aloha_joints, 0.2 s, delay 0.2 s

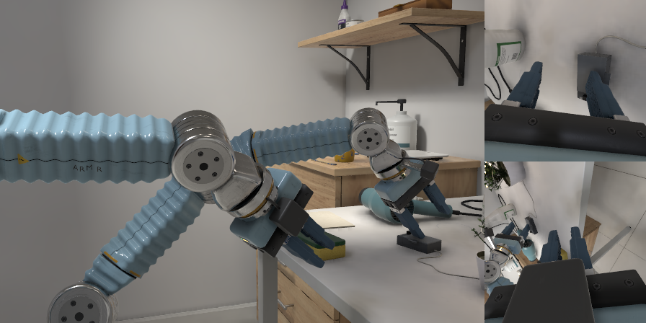R joints -48 28 -8 79 11 40 60, 521 186 93, 37 67 -64, -31 -56 -77, 17. L joints 35 26 33 53 -55 68 123, 613 573 56, 44 43 -79, -57 -55 -62, 61. Torso joints 214. Camera 730 -401 290, -48 87 -13, 88 48 -1
[0.616, 0.461, 0.574, 0.925, -0.957, 1.178, 2.154, 0.65, -0.830, 0.484, -0.143, 1.376, 0.191, 0.706, 1.048, 0.18, 0.214]

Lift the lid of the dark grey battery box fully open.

[0.616, 0.433, 0.566, 1.000, -0.951, 1.165, 2.197, 0.65, -0.829, 0.486, -0.142, 1.374, 0.191, 0.707, 1.048, 0.18, 0.214]
